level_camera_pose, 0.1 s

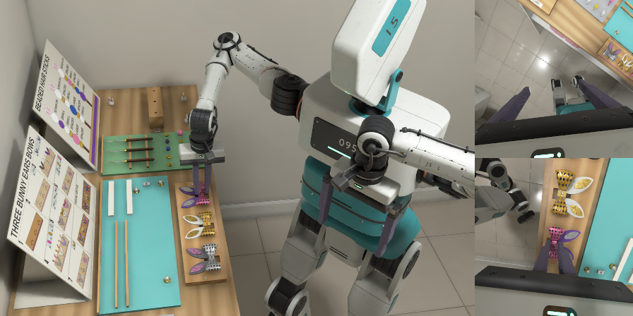R -63 1187 1253, 0 100 0, -99 0 -16, 19. L 272 877 803, 0 100 0, -77 0 64, 128. Base. Camera 1235, 2 65 76, 100 -4 0
R484797563500600500401500484019 L568719451500600500423500564128 B500500500

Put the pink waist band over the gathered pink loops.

R484798563500600500401500484000
